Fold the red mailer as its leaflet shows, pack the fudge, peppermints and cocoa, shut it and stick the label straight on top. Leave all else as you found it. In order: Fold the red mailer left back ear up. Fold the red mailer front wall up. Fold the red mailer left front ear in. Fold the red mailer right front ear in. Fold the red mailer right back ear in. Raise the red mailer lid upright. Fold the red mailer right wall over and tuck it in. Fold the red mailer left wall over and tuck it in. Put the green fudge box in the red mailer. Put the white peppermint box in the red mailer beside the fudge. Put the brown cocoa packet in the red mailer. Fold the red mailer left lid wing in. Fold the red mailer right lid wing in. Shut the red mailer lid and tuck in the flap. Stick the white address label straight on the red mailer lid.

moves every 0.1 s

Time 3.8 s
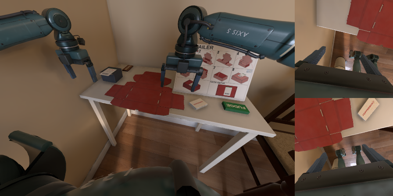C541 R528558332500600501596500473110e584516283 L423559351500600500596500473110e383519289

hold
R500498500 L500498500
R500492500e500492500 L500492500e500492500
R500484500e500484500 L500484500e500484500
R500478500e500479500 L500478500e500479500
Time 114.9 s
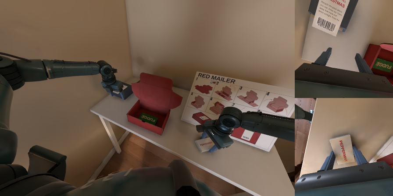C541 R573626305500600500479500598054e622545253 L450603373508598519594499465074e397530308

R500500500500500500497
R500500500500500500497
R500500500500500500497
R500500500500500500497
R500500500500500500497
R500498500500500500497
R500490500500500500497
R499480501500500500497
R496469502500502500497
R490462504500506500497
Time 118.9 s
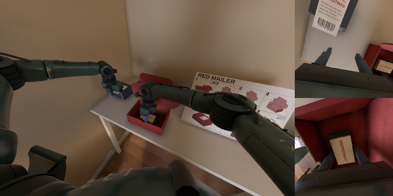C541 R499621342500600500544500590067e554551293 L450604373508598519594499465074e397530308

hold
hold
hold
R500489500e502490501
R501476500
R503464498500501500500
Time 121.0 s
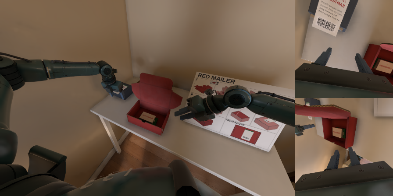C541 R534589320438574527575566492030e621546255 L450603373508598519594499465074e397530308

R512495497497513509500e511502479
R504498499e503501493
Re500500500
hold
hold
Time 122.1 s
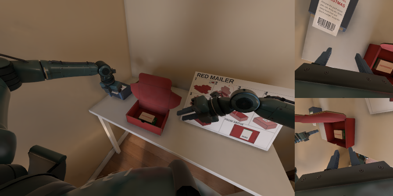C541 R535588320436571530571569486030e623547250 L448603372508598519594499467074e395530307

R495500499 L491500495500498500500 B503501492
R494501500500498500500 L490500494500498500500 B503501490
R492500500500498500500 L489500492500498500500 B503502488
R491499499500497500500 L487500491500497500500 B503502487
R491500499500497500500 L486500491500497500500 B504502486
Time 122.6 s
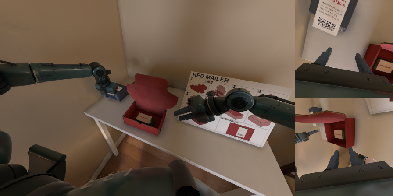C541 R531588320435571527571569489030e622548253 L442603368507598520596499470074e390531302

R490501499500497500500 L485500490500497500500 B504501485
R489500499500497500500 L484500489500497500500 B504501483
R488500499500496500500 L483500487500497500500 B505502482
R488500499500496500500 L482500486500496500500 B505503481
R487500499500496500500 L481501486499496500500 B505503480
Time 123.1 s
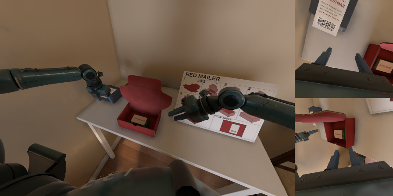C541 R525588319433571523572569494030e619549258 L433603361506598521597499477074e382534294

R486499498500496500500 L481500485500496500500 B506502479
R487500497500496500500 L481499484500496500500 B506502479
R486500497500496500500 L480500483500495500500 B506502478
R486500497500496500500 L480500482500495500500 B506503477
R485500497500495500500 L480500482500496500500 B506503476
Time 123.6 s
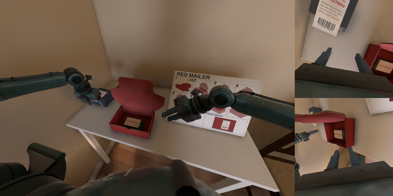C541 R517588318432571518572569500030e615549263 L422603352504598521599499485074e374538281

R485501497499495500500 L480500481500496500500 B506503476
R485500496500495501500 L480500480499495500500 B507502477
R485500495500495501500 L481500480499495500500 B507503476
R486500495500496500500e491496510 L481500480500495500500 B506503476
R485500495500496500500 L481500480500495500500e494516471 B506503476
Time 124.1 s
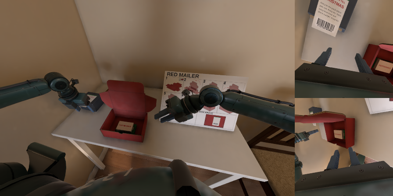C541 R509588315430571511572570506030e611550268 L411603341502598521600499494074e369544266

R485499495500495500500 L482500479500495500500 B506502476
R486500496500495500500 L483500480500496500500 B506502477
R487500495500496500500 L483500479500496500500 B506503478
R487500494500496500500 L484500479500496501500 B506503478
R487500495500496500500 L484500480499495501500e500512473 B506503478
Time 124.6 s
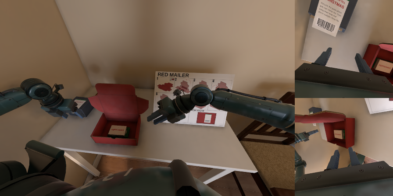C541 R501588313430571505571569512030e606550274 L401603329500598522600499503074e367551250

R488500495500496500500 L486500480499495500500e502512475 B506502478
R488500494500496500500 L486500480500496500500e503509475 B506502479
R488500494500496500500 L486500481500497500500e504509476 B506502480
R489500495500496500500 L488500482500497500500 B505502482
R490500495500496500500 L489500483500496500500 B504502483
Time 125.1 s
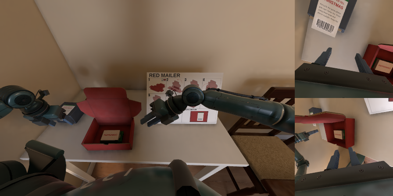C541 R495588310430571499570569518030e601551277 L393603319499598521599499510074e369557236

R491499495500497500500 L490500484500496500500 B504502484
R492500495500497500500 L491500485500497500500 B504502485
R492500496500497500500 L492501486499498500500 B504502486
R493500496500498500500 L493500488500498500500e505506486 B504502487
R494500496500498500500 L494500489500498500500e505506487 B503501489
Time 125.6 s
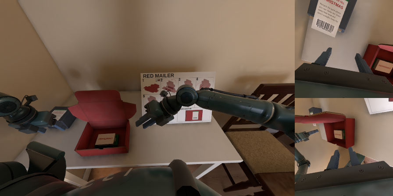C541 R490588307430571495569569521030e598551280 L389603310498598521599499516074e372559227

R495500497500498500500 L494500491500498500500e504503489 B502501491
R496500497 L495500492500498500500e504502491 B502501492
R496500498500499500500 L496500493 B502501493
R497500498 L497500495500499500500 B501500495
R498500499500499500500 L499500497 B501500497
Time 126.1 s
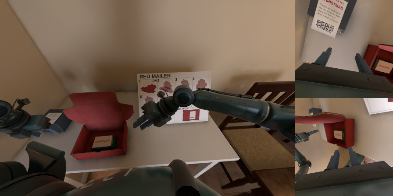C541 R488589306430571494568569523030e596551281 L386604306497598521598499519074e374561221

L500500498 B501500498
hold
hold
hold
L493495509
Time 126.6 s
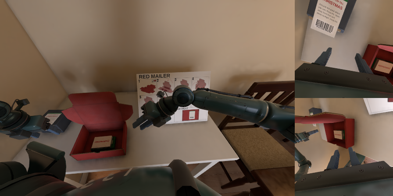C541 R487588306430571493568569524030e596551281 L386603306497598521598499519074e374561221

L486489519
L482487533501501500500
L481487545502502501500e488491540
L485492552502503501500e490491546
L490498554503504501500
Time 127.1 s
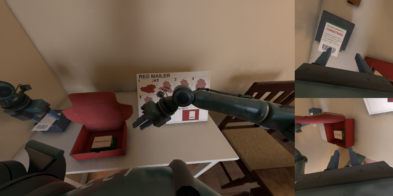C541 R487588306430571493568569524030e596551281 L378598325497597523599499516074e368556239

L493500557504504501500
L494501557504505501500
L494501557505505501500
L494501557505504501500
L494501555504504501500
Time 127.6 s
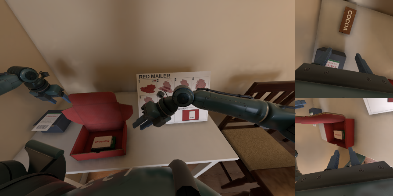C541 R487589306430571493568569524030e596551281 L374598356499595530600499508074e369545265

L493503555504505501500
L493508552504504501500
L494514546503503501500
L497523534502502501500
L498529522
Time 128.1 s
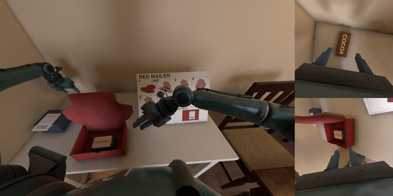C541 R487589306430571493568569524030e596551281 L371604382500594535600500501074e379537290

L498524512
L499516507
L500507503
hold
hold
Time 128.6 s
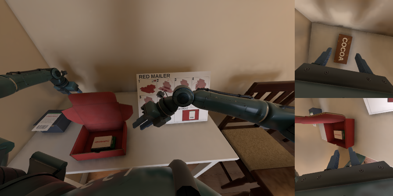C541 R487589306430571493568569524030e596551281 L371611386500593536600500501074e383540295

L500513501
L500524502500499500500
L500525502
L500520501
L500517500
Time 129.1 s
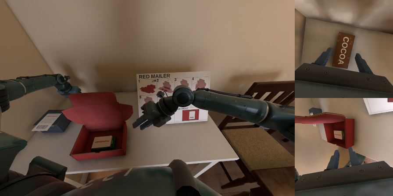C541 R487589306430571493568569524030e596551281 L371621387499593536600500502074e386544298

L500516499
L500510500
L500503500
hold
L500500500500500500497
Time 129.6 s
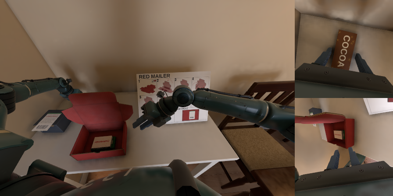C541 R487589306430571493568569524030e596551281 L371625387499593536600500502074e387546299

L500500500500500500497
L500500500500500500497
L500500500500500500497
hold
L500500500500500500497
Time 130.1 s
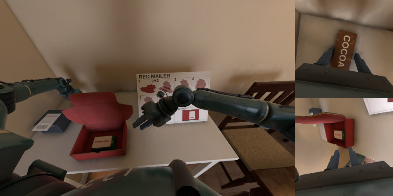C541 R487589306430571493568569524030e596551281 L371625387499593536600500502068e387546299

hold
L500500500500500500497
hold
L500500500500500500497
hold
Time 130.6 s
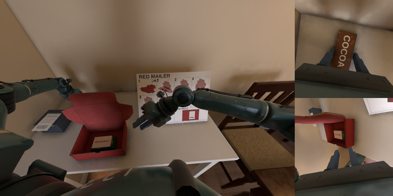C541 R487589306430571493568569524030e596551281 L371625387499593536600500502059e387546299

L500500500500500500497
hold
L500500500500500500497
hold
L500500500500500500497
L500500500500500500497
L500500500500500500497
L500500500500500500497
L500500500500500500497
L500500500500500500497
L500500500500500500497
L500500500500500500497
L500498500500500500497
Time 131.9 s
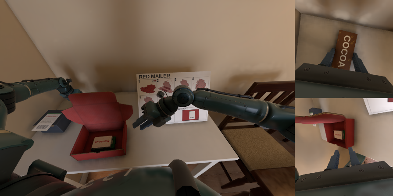C541 R487589306430571493568569524030e596551281 L371625387499593536600500502055e387546299

L500489500500500500497
L500478500500500500497e495486495
L500465500500500500497
L500455499500500500497
L501453494500501500497
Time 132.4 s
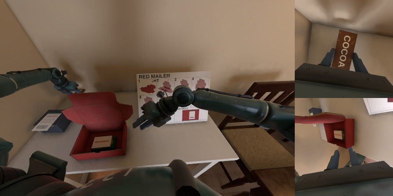C541 R487589306430571493568569524030e596551281 L371608387499593536600500501055e383540296

L502458485500502500497
L505474466500504500497
L508490447500507499497
L509499439500508499497
L509501439500508500497
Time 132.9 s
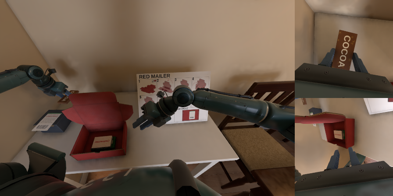C541 R487589306430571493568569524030e596551281 L374599363503593536600500491055e370542271

L510502438500508500497e489529439
L510502437499510499497e495529440
L511502439499514499497e501524444
L511500439499519500497e506520444
L513498438499525500497e510515446
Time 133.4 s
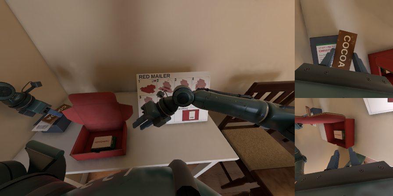C541 R487589306430571493568569524030e596552281 L380599329512593534594501465055e368556238

L514498438499529499497e513512449
L513498440499529499497e515508453
L512497444499528500497e517507457
L510498457499522500500
L506499474500514499497
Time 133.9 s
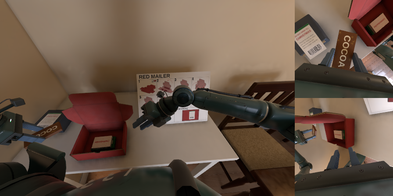C541 R487589306430571493568569524030e596551281 L386598301526593525568501426055e377561215

L502500488499507499500
hold
hold
L500500500500500500497
L501500501500500500497
R501500501 L502500503500500500497 B499500502
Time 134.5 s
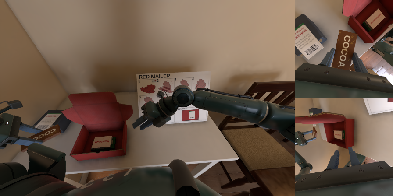C541 R487589306430571493568569524030e596552281 L387598299528593523565500424055e377560213

R503500502500501500500 L502500504500501500497 B499500504
R504500502 L502500505500501500497 B499499506
R504500502500502500500 L504500507500501500497 B498499507
R505500503 L505499509501502500497 B498499508
R505500503500502500500 L505499510501502500497 B497499509
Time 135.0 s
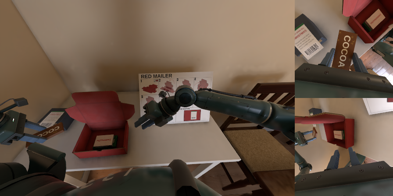C541 R489589307430571495569569522030e597551280 L389598302528593523563500422055e375560216

R506500504500502500500 L506500512500502500497 B497499511
R508500503500502500500 L508500513500503500497e494500515 B497499513
R509500504500503500500 L508500514500503500497e494501516 B497499514
R509500505500503500500 L509500515500503500497 B496498515
R510500505500503500500 L510500516500503500497 B495498516
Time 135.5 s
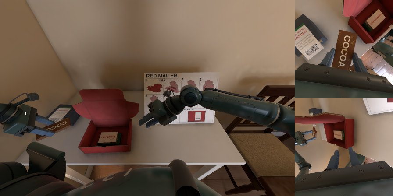C541 R493589309430571498569569519030e600551278 L392597309529593521559500419055e372558223

R511500505500504500500 L511499517500503500497 B495498517
R511500505500504500500 L512500519500504500497 B495498518
R512500506500504500500 L513500519500504500500 B495498519
R512500506500504500500 L514499519501504500497e496498523 B495498520
R513500505500504500500 L514500520501504500500 B494498521
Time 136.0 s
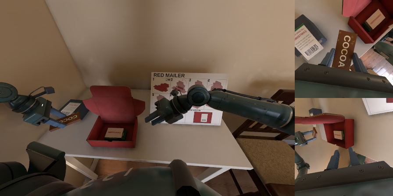C541 R500589312430571504571569513030e605551274 L400598320530593519553500415055e369556237

R513500505500504500500 L515500521500504500497 B494498522
R514500505500505500500 L516500520500504500497 B494498522
R515500505500505500500 L517500521500505500500 B494497522
R516500505500505500500 L518499522500505499500 B494497523
R516500505500505500500 L518500521500505500497 B494497524
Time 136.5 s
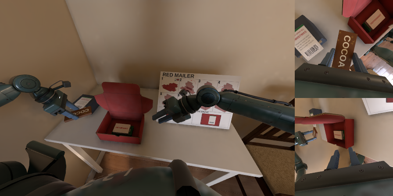C541 R507589315430571509571570508030e610551270 L408598331532593516546500411055e367550251

R515501505500504500500 L518500521500505500500 B494498524
R515500504500505500500 L519500521500505500497 B493498524
R516500504500505500500 L520500521501504500497 B493497524
R516500504500505500500 L520499520501504500497 B493497524
R516500503500505500500e508496490 L521499519500505500500 B494497524
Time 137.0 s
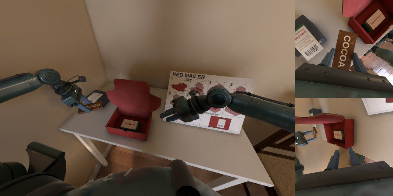C541 R517589317431571517572570500030e615551263 L419598344533593513537500407055e369543268

R515500503500505500500e508495490 L520500519500505500500 B494498524
R516500503500504500500 L520500519500505500497 B494498523
R516500502500504500500 L520500517500505500497 B494498523
R515500502500505500500 L520500517500504500497 B494497523
R514500502500505500500 L520500516500504500497 B494497522
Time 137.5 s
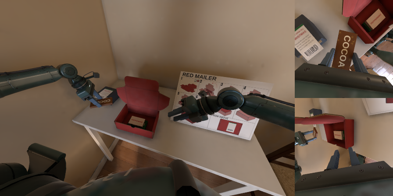C541 R526589319433571523571570494030e620549257 L431598354534594510528500404055e376537284

R514500501500504500500 L520499515501504499500e514489522 B494498521
R514500501500504499500 L519499515501504499497e514491521 B494498520
R513500501500504499500 L517499514500504500497e513494518 B495498519
R513500501500503500500 L517501512500504500497e513495517 B495498518
R512501501500503501500 L517500512500503500497 B495498517
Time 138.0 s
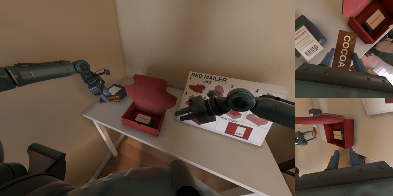C541 R533588319435571528571569488030e623548252 L441598362535593507520500402055e383533295

R510500500500503500500 L516500510500503500497 B496498516
R510500500500503500500 L515499510501503500500 B496499516
R510500501500503500500 L514500509500503500497 B496499514
R508500500500503500500 L512500507500502500497 B497499512
R508499499500503500500 L512500507500502500500 B497499511
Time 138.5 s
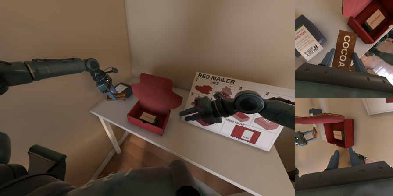C541 R539589320437571532570570484030e625548247 L449598367536593505515500401055e390532302

R507500500 L510500507500502500500 B497499510
R505500500500501500500 L508500505500502500497 B498499509
R505500500500502500500 L507499503500501500497 B498499507
R504500500 L506500503500501500497 B498499506
R502500499 L504500502 B499499504
